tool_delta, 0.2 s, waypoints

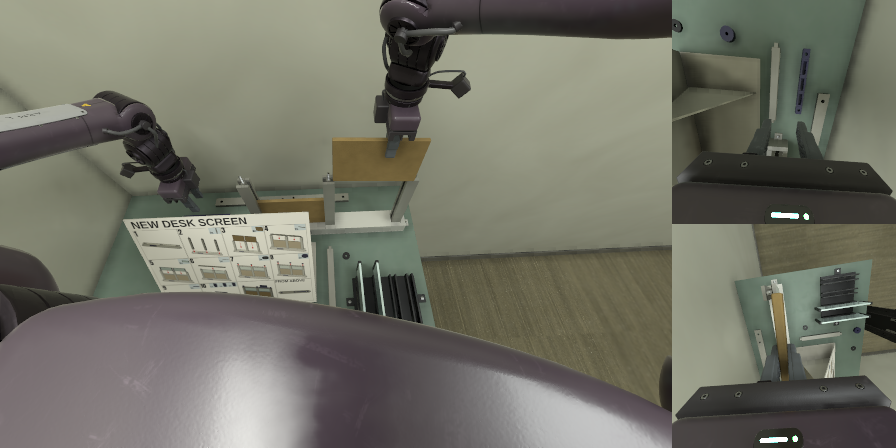R 115 400 396, 0 100 -1, 0 -1 -100, 10. L -392 605 397, 0 100 -1, -4 1 100, 36. Base. Camera 772, 0 88 47, 100 0 0

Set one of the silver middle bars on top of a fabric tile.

R498494500501500494490 L551473570499500499500 B500500500
